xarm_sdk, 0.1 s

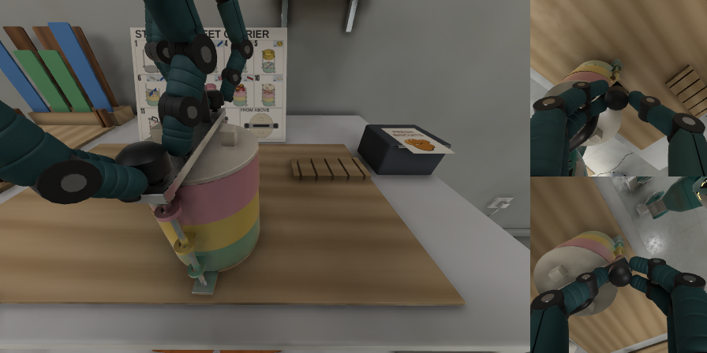R 283 66 187, 0 0 -100, -88 47 0, 22, tips 0 -20 145, 12 19 146, -12 20 147. L 429 64 186, 0 0 -100, 67 -74 0, 21, tips 0 19 145, 12 -19 147, -12 -20 146. Base. Head 0 37. Camera 195 0 233, 80 0 -60, 0 -100 0
right.set_servo_cartesian([282.6, 66.4, 187.1, 180.0, 0.2, -118.2])
right.set_gripper_position(149)
right.move_thumb(0.0, -19.8, 145.1)
right.move_index(11.5, 19.4, 146.3)
right.move_middle(-11.5, 19.5, 146.7)
left.set_servo_cartesian([429.1, 63.7, 186.4, 180.0, -0.2, 42.1])
left.set_gripper_position(140)
left.move_thumb(0.0, 18.7, 144.9)
left.move_index(11.5, -18.7, 146.6)
left.move_middle(-11.5, -19.6, 146.1)
base.move(0.0, 0.0, 0.0)
head.move(-0.1, 37.2)

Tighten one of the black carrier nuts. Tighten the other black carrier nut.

right.set_servo_cartesian([282.2, 66.4, 187.2, 180.0, 0.2, -132.6])
right.set_gripper_position(32)
right.move_thumb(0.0, -7.3, 139.6)
right.move_index(11.5, 9.4, 142.8)
right.move_middle(-11.5, 8.7, 142.7)
left.set_servo_cartesian([429.1, 62.7, 186.4, 180.0, -0.2, 28.3])
left.set_gripper_position(8)
left.move_thumb(0.0, 6.8, 140.4)
left.move_index(11.5, -9.2, 143.0)
left.move_middle(-11.5, -9.0, 143.1)
base.move(-0.1, 0.0, 0.0)
